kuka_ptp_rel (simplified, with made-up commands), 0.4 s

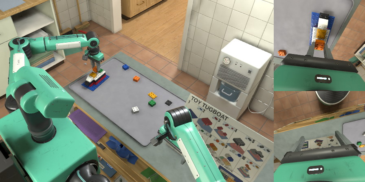R joints 101 65 -78 131 -72 103 -111, 405 -276 255, 0 0 -100, 0 100 0, 110. L joints 93 67 -98 92 91 -84 36, 592 474 102, 0 0 -100, -19 98 0, 31. Torso joints 598. Base. Camera -74 -566 1158, 49 50 -72, 72 -69 1

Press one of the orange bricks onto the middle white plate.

L: PTP_REL {A1 -1.12, A2 -0.02, A3 -0.18, A4 0.13, A5 -0.49, A6 1.20, A7 0.19}
L: GRIP(18.5)
